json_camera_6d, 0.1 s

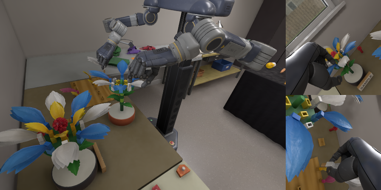R -233 -170 827, -39 68 62, -31 54 -78, 3, tips 15 33 124, 16 58 125, 7 46 62, -10 43 56, -22 41 51. L -17 -44 450, -43 77 48, 90 29 33, 19, tips 15 -23 125, 15 -71 126, 7 -44 75, -10 -40 66, -21 -39 59. Base. Camera 625, 9 -82 -57
{"right": {"position": [-0.233, -0.170, 0.827], "rotation": [0.868, 0.497, -0.003, -0.312, 0.541, -0.781], "gripper": 0.003, "thumb": [0.015, 0.033, 0.124], "index": [0.016, 0.058, 0.125], "middle": [0.007, 0.046, 0.062], "ring": [-0.010, 0.043, 0.056], "little": [-0.022, 0.041, 0.051]}, "left": {"position": [-0.017, -0.044, 0.450], "rotation": [-0.114, -0.575, 0.810, 0.898, 0.290, 0.332], "gripper": 0.019, "thumb": [0.015, -0.023, 0.125], "index": [0.015, -0.071, 0.126], "middle": [0.007, -0.044, 0.075], "ring": [-0.010, -0.040, 0.066], "little": [-0.021, -0.039, 0.059]}, "base": [0.000, 0.000, 0.000]}

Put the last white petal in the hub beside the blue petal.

{"right": {"position": [-0.212, -0.168, 0.801], "rotation": [0.842, 0.536, -0.057, -0.387, 0.527, -0.757], "gripper": 0.000, "thumb": [0.016, 0.040, 0.122], "index": [0.017, 0.050, 0.122], "middle": [0.007, 0.046, 0.062], "ring": [-0.010, 0.043, 0.056], "little": [-0.021, 0.041, 0.051]}, "left": {"position": [-0.016, -0.044, 0.450], "rotation": [-0.113, -0.574, 0.811, 0.898, 0.290, 0.331], "gripper": 0.019, "thumb": [0.015, -0.023, 0.125], "index": [0.015, -0.070, 0.126], "middle": [0.007, -0.044, 0.075], "ring": [-0.010, -0.040, 0.066], "little": [-0.021, -0.039, 0.059]}, "base": [0.000, 0.000, 0.000]}
